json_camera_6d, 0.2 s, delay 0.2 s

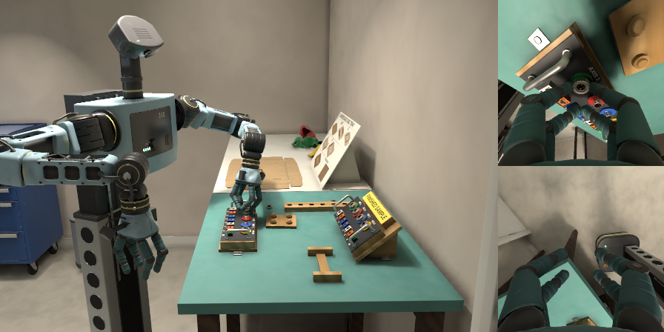R -235 222 933, 3 97 26, -85 -11 52, 38, tips 18 -27 131, 19 27 131, -19 26 131, -19 -26 131. L -16 139 1420, -15 99 0, 81 13 -57, 19, tips 18 18 131, 19 -18 131, -19 -6 127, -19 7 127. Base. Camera 561, -3 -97 -26
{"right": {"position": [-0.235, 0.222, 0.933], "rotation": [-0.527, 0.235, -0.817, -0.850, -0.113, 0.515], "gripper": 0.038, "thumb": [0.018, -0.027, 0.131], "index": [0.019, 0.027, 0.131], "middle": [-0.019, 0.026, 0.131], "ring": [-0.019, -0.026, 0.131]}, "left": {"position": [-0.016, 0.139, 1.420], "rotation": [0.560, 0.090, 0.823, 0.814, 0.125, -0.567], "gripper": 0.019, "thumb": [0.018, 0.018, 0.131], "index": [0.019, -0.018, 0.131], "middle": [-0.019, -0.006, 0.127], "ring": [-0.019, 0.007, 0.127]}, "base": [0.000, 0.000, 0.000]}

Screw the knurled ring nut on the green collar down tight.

{"right": {"position": [-0.235, 0.222, 0.933], "rotation": [-0.527, 0.234, -0.817, -0.850, -0.113, 0.515], "gripper": 0.038, "thumb": [0.018, -0.027, 0.131], "index": [0.019, 0.028, 0.131], "middle": [-0.019, 0.027, 0.131], "ring": [-0.019, -0.026, 0.131]}, "left": {"position": [-0.023, 0.136, 1.434], "rotation": [0.952, 0.305, 0.005, -0.078, 0.260, -0.963], "gripper": 0.005, "thumb": [0.018, 0.015, 0.130], "index": [0.019, -0.014, 0.130], "middle": [-0.019, -0.007, 0.127], "ring": [-0.019, 0.008, 0.127]}, "base": [0.000, 0.000, 0.000]}
